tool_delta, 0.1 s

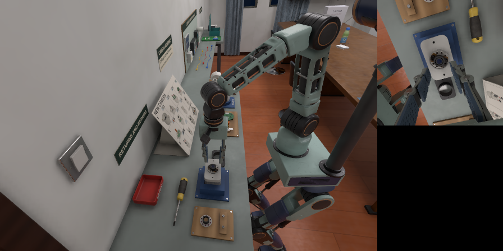R 57 571 524, 1 100 1, -99 1 17, 44. Base. Camera 731, -4 61 79, 100 7 0

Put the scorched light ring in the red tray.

R513502503500501500500 B500500500
